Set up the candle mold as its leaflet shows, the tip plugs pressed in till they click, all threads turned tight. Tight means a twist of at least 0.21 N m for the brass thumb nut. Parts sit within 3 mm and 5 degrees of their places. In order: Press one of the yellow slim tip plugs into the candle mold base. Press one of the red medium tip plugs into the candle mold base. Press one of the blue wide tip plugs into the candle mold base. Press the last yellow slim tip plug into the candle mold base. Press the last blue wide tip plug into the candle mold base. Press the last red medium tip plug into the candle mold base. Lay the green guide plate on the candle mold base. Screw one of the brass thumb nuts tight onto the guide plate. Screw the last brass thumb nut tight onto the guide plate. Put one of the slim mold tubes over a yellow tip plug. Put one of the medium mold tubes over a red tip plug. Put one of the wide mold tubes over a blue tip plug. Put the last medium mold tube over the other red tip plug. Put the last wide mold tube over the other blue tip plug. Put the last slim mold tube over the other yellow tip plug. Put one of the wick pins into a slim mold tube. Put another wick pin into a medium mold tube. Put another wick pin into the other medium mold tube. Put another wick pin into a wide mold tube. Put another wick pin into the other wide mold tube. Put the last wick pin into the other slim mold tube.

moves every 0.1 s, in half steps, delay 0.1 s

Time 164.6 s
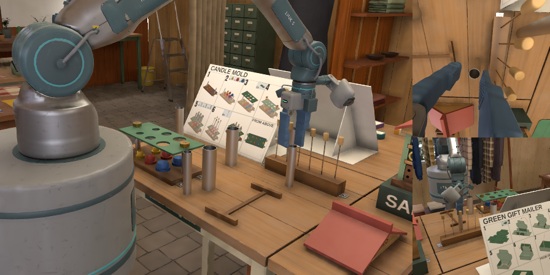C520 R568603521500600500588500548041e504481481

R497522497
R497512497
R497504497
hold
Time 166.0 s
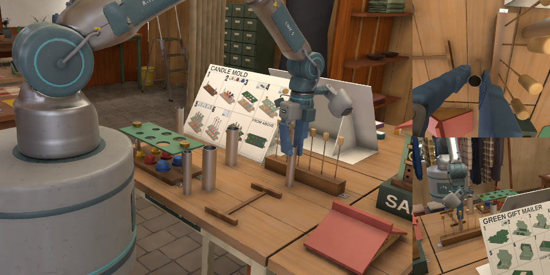C520 R568608521500600500587500549023e505482481

R490458502
R476442510
R454434519
R432436529
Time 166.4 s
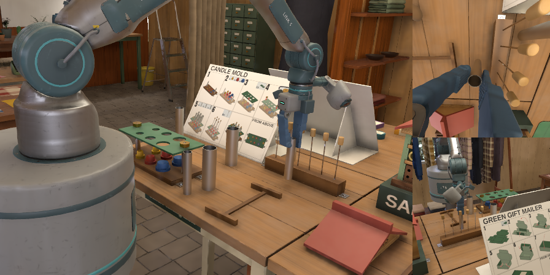C520 R564599522501600500587499549023e499474481

R415444535
R408452540
R407460541
R405466542
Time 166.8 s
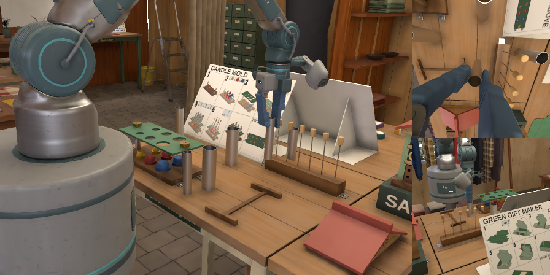C520 R546588530501600500587499549023e487462483

R402468541
R402470541
R403474543
R403476543
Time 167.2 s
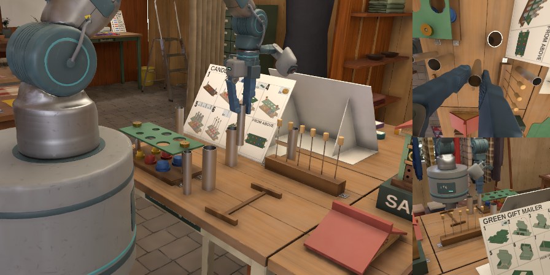C520 R525582540501600500587499549023e474455486

R401476543
R401478543
R400480542
R403480543
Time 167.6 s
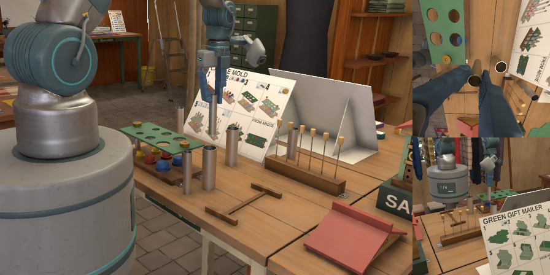C520 R504578549501600500587499549023e463451488

R401484543
R401486543
R400490542
R400496542
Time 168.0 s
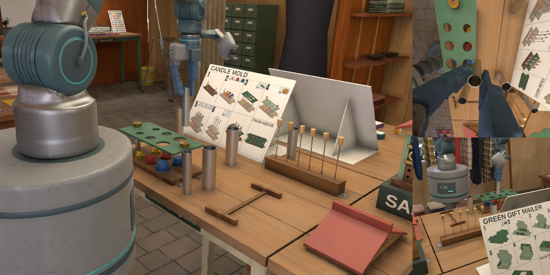C520 R480575560501600500587499549023e452450491

R410506538
R425516533
R448524522
R473526509
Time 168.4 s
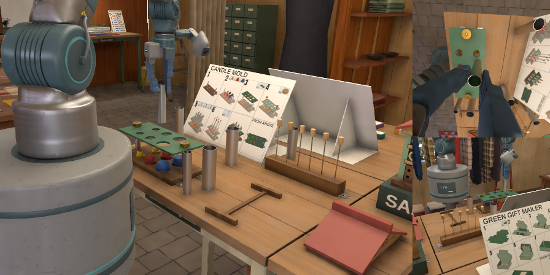C520 R465577567501600500587500549023e446452497

R490518502
R497506499
hold
hold
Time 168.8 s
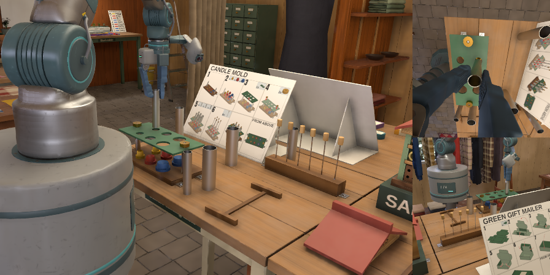C520 R463581568500600500587500549023e446454498

R497502499
R498506501
R498506501
R499504498
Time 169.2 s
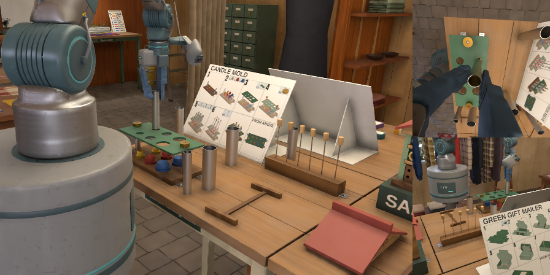C520 R463582569500600500587500549023e446455499

R498502496
R498502496
R499504498
R499506498
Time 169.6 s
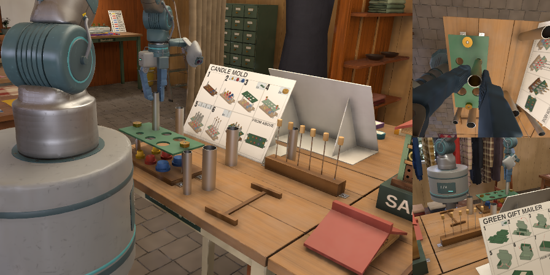C520 R463583569500600500587500549023e446455500

hold
hold
R498502496
R498496496
R499494498
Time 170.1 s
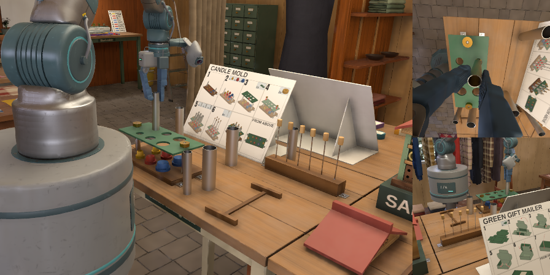C520 R463583569500600500587500549023e446455500

R498494501
R498496501
R499500498
R498504496
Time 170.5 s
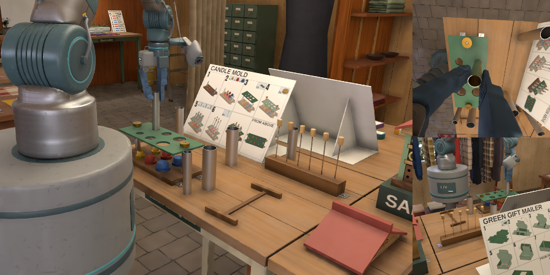C520 R463583569500600500587500549023e446455500

R498506496
hold
hold
hold
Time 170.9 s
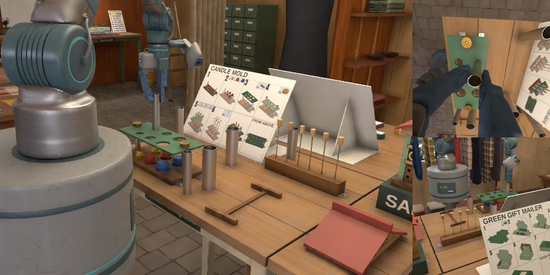C520 R463584569500600500587500549023e446456500

R498510496
R498524496
R499536498
R499540498
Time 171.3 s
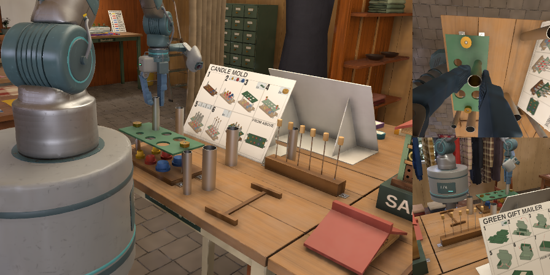C520 R463589569500600500587500549023e447458503

R498542496
R498538496
R498530496
R499522498
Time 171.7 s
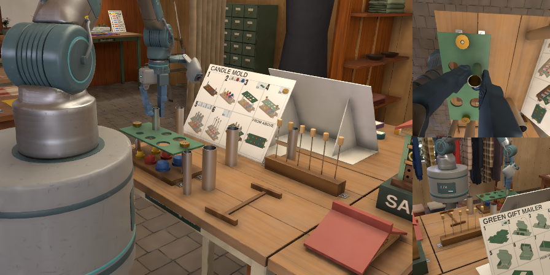C520 R463599569500600500587500549023e448462507

R499518498
R499514498
R499510498
R499508498
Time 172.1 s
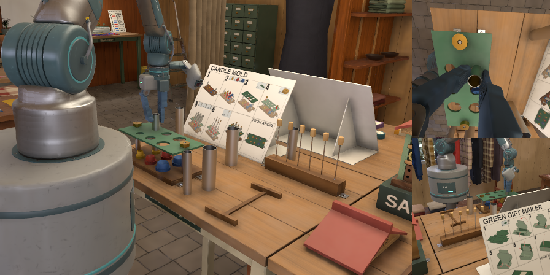C520 R463602569500600500587500549023e448465509

hold
hold
R499498498
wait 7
R499496498500500500522
hold
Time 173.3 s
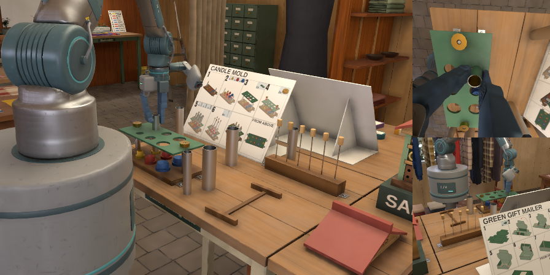C520 R463602569500600500587500549023e448465509

R498498496
hold
R499494498
R500484500
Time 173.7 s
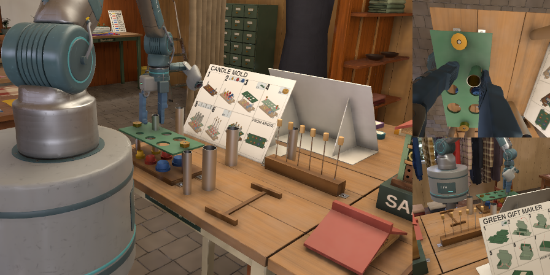C520 R463602569500600499587501549045e448465509

R502470499502500499500
R501450497
R500434500
R503432512
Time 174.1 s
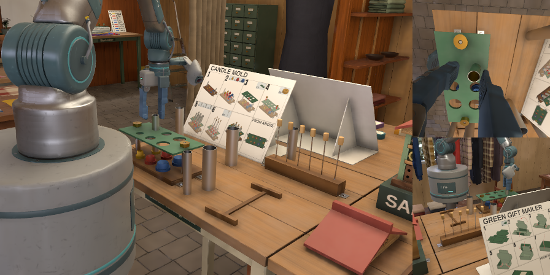C520 R463595569500600500587500549045e447460505

R510442530
R519458557500498500500
R525472576500496500500
R531486589500496500500
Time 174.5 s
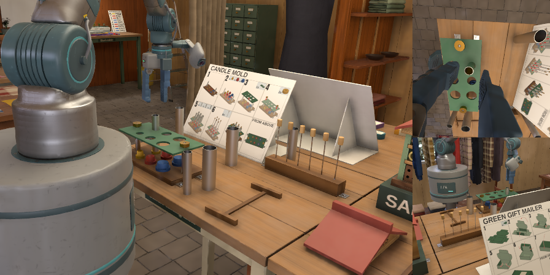C520 R466584579500600500587500550045e448462507

R533498595500494500500
R534506596500494500500
R531514595502496499500
R530524594502496499500
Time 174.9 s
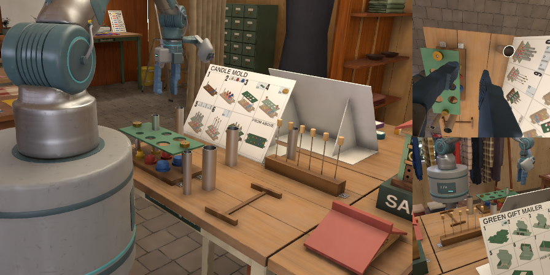C520 R473584600499600499585501553045e452480519

R529534585502496499500
R523544566504496498500
R514548544
R507540521
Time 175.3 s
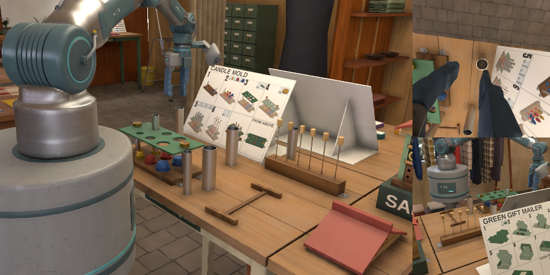C520 R479592616500600499583501556045e455503528

R501528508502500499500
R498512501
hold
R498496496
